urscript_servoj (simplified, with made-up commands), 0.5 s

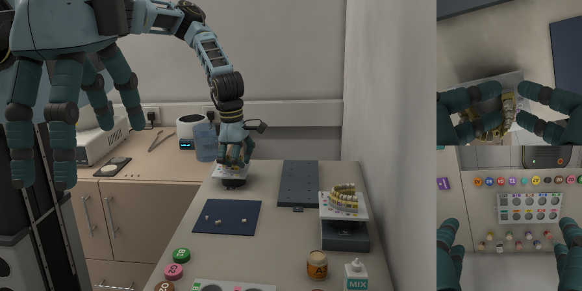R joints 19 106 -1 124 -66 96 123, 341 -359 375, 0 0 -100, 0 100 0, 112, tips 19 -66 131, 19 66 131, -19 66 131, -19 -66 131. L joints 72 73 -110 124 -121 60 -43, 345 272 58, 7 -2 -100, -23 -97 0, 14, tips 19 15 109, 19 -15 109, -19 -15 109, -19 15 109. Torso joints 831. Base. Camera 541 -655 489, -24 90 -36, 97 23 -8
right: servoj([0.3389, 1.8577, -0.0205, 2.1668, -1.1582, 1.6798, 2.1388])
right: rq_move(0)
right: set_thumb([0.019, -0.066, 0.131])
right: set_index([0.019, 0.066, 0.131])
right: set_middle([-0.019, 0.066, 0.131])
right: set_ring([-0.019, -0.066, 0.131])
left: servoj([1.2612, 1.2659, -1.9243, 2.1589, -2.1062, 1.0547, -0.7455])
left: rq_move(223)
left: set_thumb([0.019, 0.015, 0.109])
left: set_index([0.019, -0.015, 0.109])
left: set_middle([-0.019, -0.015, 0.109])
left: set_ring([-0.019, 0.015, 0.109])
set_torso([0.831])
set_base([0.000, 0.000, 0.0000])

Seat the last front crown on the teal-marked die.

right: servoj([0.3395, 1.8574, -0.0214, 2.1665, -1.1586, 1.6799, 2.1382])
left: servoj([1.2825, 1.2611, -1.8963, 2.2457, -2.1277, 1.1136, -0.6677])
left: rq_move(222)
left: set_middle([-0.019, -0.016, 0.109])
set_base([0.000, 0.000, 0.0002])
